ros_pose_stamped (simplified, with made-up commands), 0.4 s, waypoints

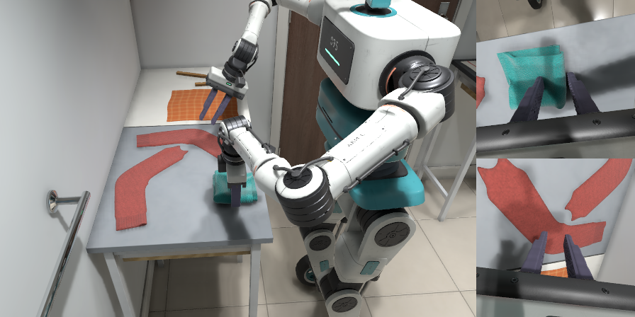R 438 -275 900, 47 -3 -88, 88 -6 47, 32. L 387 35 828, -2 -21 -98, 6 98 -21, 46. Base. Camera 488 829 1564, -11 -79 -60, -99 14 0
right_pose: {position: {x: 0.4383, y: -0.2755, z: 0.9001}, orientation: {x: 0.707, y: 0.664, z: 0.166, w: 0.175}}
right_gripper: {position: 0.0317}
left_pose: {position: {x: 0.3875, y: 0.0355, z: 0.8283}, orientation: {x: -0.033, y: -0.994, z: 0.104, w: 0.007}}
left_gripper: {position: 0.0458}
base: {forward: 0.0000, left: 0.0000, turn_left: 0.000}

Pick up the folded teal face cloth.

right_pose: {position: {x: 0.4383, y: -0.2756, z: 0.8998}, orientation: {x: 0.708, y: 0.664, z: 0.164, w: 0.173}}
left_pose: {position: {x: 0.3869, y: 0.0349, z: 0.8179}, orientation: {x: -0.033, y: -0.994, z: 0.104, w: 0.005}}
left_gripper: {position: 0.0449}
base: {forward: -0.0003, left: 0.0000, turn_left: 0.000}
